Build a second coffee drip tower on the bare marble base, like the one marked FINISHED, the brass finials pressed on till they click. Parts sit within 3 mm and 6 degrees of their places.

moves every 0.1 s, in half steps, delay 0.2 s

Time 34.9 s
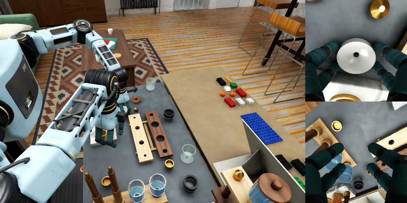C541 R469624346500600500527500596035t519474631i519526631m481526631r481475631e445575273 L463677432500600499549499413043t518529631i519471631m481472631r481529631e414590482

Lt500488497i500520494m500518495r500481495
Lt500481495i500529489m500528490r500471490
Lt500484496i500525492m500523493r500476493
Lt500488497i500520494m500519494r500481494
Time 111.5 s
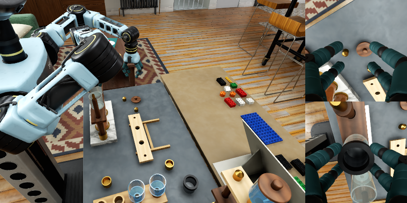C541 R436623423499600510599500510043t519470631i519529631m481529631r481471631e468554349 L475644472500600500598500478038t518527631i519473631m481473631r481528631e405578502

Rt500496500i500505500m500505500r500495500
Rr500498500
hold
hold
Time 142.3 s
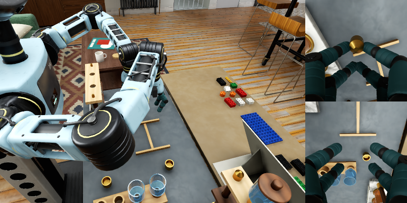C541 R501621376500600500596500527041t519472631i519529631m481529631r481472631e478570302 L477637425501600500600499495014t518516629i519485630m481496631r481505630e431569485

L458386439501478504500
R497500500 L454392430501478504500
L446402420500476503500
L443412413500476503500
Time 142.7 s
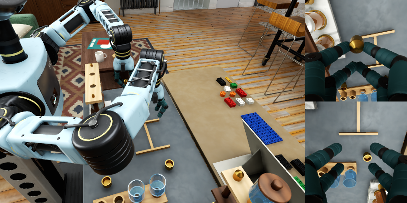C541 R501624375500600499596500527041t519472631i519529631m481529631r481472631e478571302 L470617415499600500600500509014t518516629i519485630m481496631r481505630e430559480

L437426405500476503500
L432438398500476503500
L428456394500476503500
L428472394498478501500
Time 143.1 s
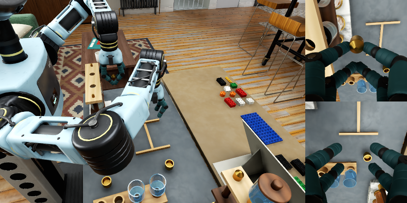C541 R501624375500600499596500527041t519472631i519529631m481529631r481472631e478571302 L459602397499600500597501525014t518516629i519485630m481496631r481505630e432549469

L436494408498482501500
L448512426498488501500e506478442
L467516457
hold
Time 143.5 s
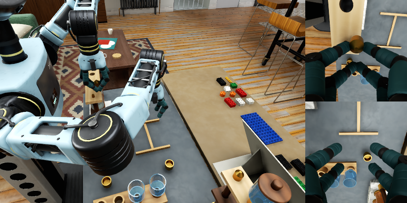C541 R501624375500600499596500527041t519472631i519529631m481529631r481472631e478571302 L449602381498600500594501534014t518516629i519485630m481496631r481505630e433543457

L494504495
L497500500
hold
Lt500474487i500542469
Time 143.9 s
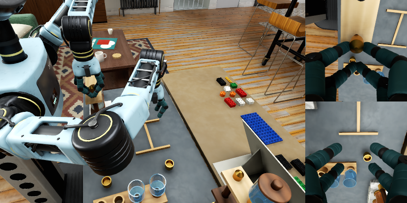C541 R501624375500600499596500527041t519472631i519529631m481529631r481472631e478571302 L448603380498600500594502535014t518516630i519486630m481496631r481505630e434543454

hold
R497498502
R498498504
hold
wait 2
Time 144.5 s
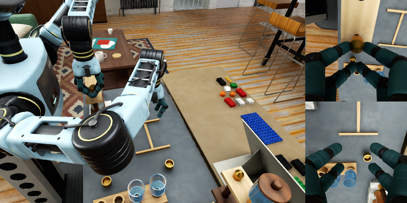C541 R501624375500600499596500527041t519472631i519529631m481529631r481472631e478571302 L448603380498600500594502535014t518516630i519486630m481496631r481505630e434543454

hold
L497504500
L497508500
L497512500
L496512501
L496514501
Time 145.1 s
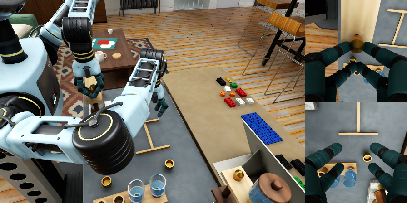C541 R501624375500600499596500527041t519472631i519529631m481529631r481472631e478571302 L448604379498600500594502535014t518516630i519486630m481496631r481505630e434543454

L497514500
L498512501
L498512501
L497512502
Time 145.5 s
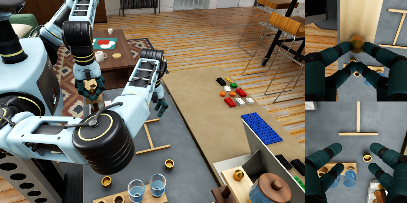C541 R501624375500600499596500527041t519472631i519529631m481529631r481472631e478571302 L448607379498600500594502535014t518516630i519486630m481496631r481505630e435544454

L498512501
hold
L497502500
hold
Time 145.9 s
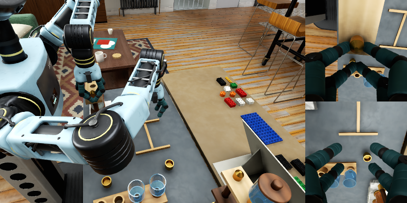C541 R501624375500600499596500527041t519472631i519529631m481529631r481472631e478571302 L448608379498600500594502535014t518516630i519486630m481496631r481505630e435544454

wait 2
L498506501
L498512501
L498514501
L498516501
L498516501
Lt500473485i500540471
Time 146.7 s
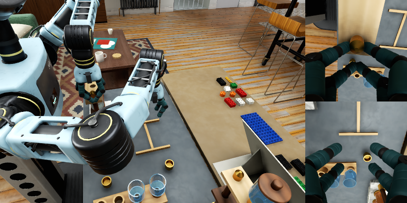C541 R500624375500600500596500527041t519472631i519529631m481529631r481472631e478571302 L448609379498600500594502535014t518516630i519486630m481496631r481505630e435544454

L498508501
L498502501
L498496501
L497492500
hold
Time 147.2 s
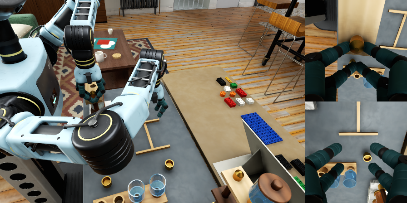C541 R501624375500600499596500527041t519472631i519529631m481529631r481472631e478571302 L448609380498600500594502535014t518516629i519486630m481496631r481505630e435544454

L496494501
hold
hold
hold
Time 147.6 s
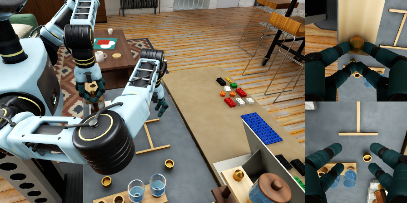C541 R501624375500600499596500527041t519472631i519529631m481529631r481472631e478571302 L448608380498600500594502535014t518516629i519486630m481496631r481505630e435544454

Lt500485494i500523489m500523486r500478487
Lt500500499i500501500m500499500r500499500
Lt500502500i500498500m500498500r500502500
Lt500504500i500496500m500496500r500504500
Lt500509501i500492500m500487500r500514500
Lt500511501i500491500m500484500r500515500
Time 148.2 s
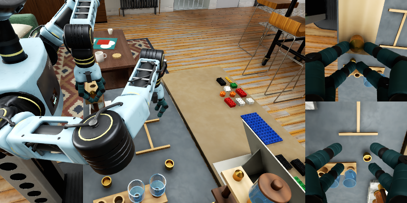C541 R501624375500600499596500527041t519472631i519529631m481529631r481472631e478570302 L448608379498600500594502535020t518519630i519483631m481493631r481508631e435544454

Lt500505501i500495500m500486500r500513500
Lt500498501
hold
L498498501t500498500
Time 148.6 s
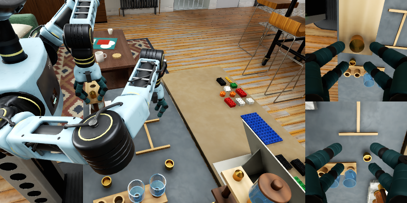C541 R501624375500600499596500527041t519472631i519529631m481529631r481472631e478571302 L448608380498600500594502535034t518526631i519476631m481478631r481522631e435544454

L498496501m500499500
L498494501
L497492500
L497490500
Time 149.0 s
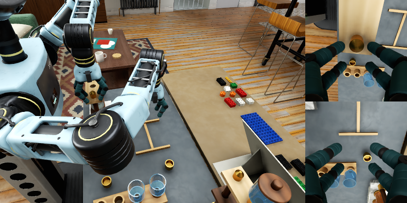C541 R501624375500600499596500527041t519472631i519529631m481529631r481472631e478571302 L448607380498600500594502535032t518524631i519476631m481476631r481524631e435544454

hold
hold
hold
hold
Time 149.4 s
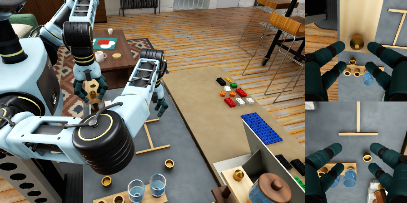C541 R501624375500600499596500527041t519472631i519529631m481529631r481472631e478571302 L448606379498600500594502535032t518524631i519476631m481476631r481524631e435544454

hold
hold
L497498502
hold
hold
L497500502
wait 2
L499468508500504500500
L501442522500510500500
L510440555500520500500
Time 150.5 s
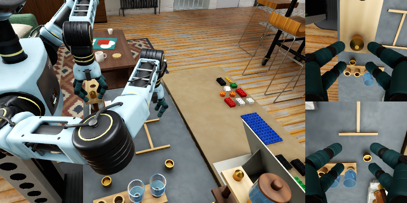C541 R501624375500600499596500527041t519472631i519529631m481529631r481472631e478571302 L448606380498600500594502535032t518524631i519476631m481476631r481524631e434543455

L518462589500528500500t500503500i500497500m500496500r500504500
L528488612500534500500
L534508620500534500500
L539524619502536499500
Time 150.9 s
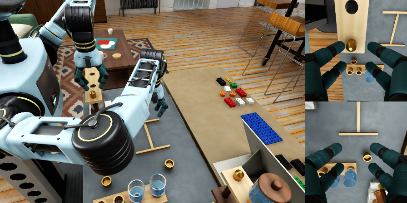C541 R501624375500600500596500527041t519472631i519529631m481529631r481472631e478571302 L451597393498600499598502520036t518526631i519474631m481474631r481526631e431546466

L541536615502536499500
L541544609502536499500
L542552607502536499500e469554564
L541562602503536498500
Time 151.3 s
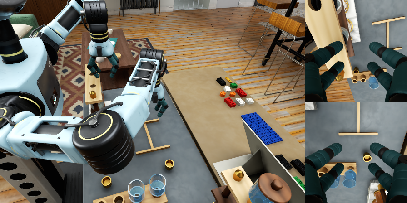C541 R501624375500600500596500527041t519472631i519529631m481529631r481472631e478571302 L458602413498600499600502499038t518527631i519473631m481472631r481528631e426556482

L538570599503536498500
L534578593502538499500
L530586588502538499500
L522594581502536499500
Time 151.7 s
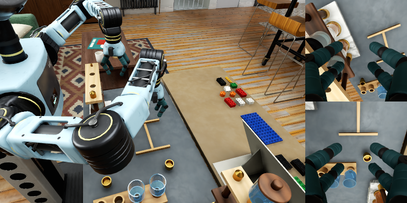C541 R501624375500600500596500527041t519472631i519529631m481529631r481472631e478571302 L465614430499600499597501477038t518527631i519473631m481472631r481528631e420566492

L513600576503536498500
L498606567503536498500
L485610559500536497500e458548530
L472612549500536497500e457544526
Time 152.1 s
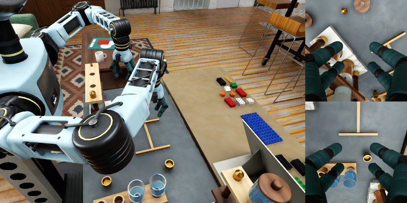C541 R501624375500600499596500527041t519472631i519529631m481529631r481472631e478571302 L468628443499600500591501459038t518527631i519473631m481472631r481528631e414576498

L462614539500536497500e456538521
L458614530502538499500
L459612522500536500500
L467600513500526500500
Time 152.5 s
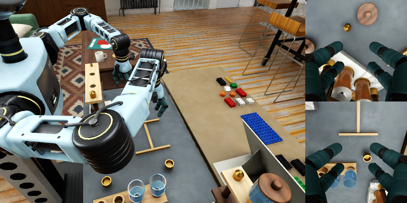C541 R501624375500600499596500527041t519472631i519529631m481529631r481472631e478571302 L464648451500600500580500440038t518527631i519473631m481472631r481528631e407583502

L476584505500516500500
L488552501
L494524499
hold
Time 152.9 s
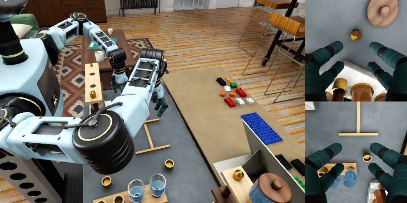C541 R501624375500600499596500527041t519472631i519529631m481529631r481472631e478571302 L459665454499600500570501429038t518527631i519473631m481472631r481528631e405588503

hold
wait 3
L500498497
hold
hold
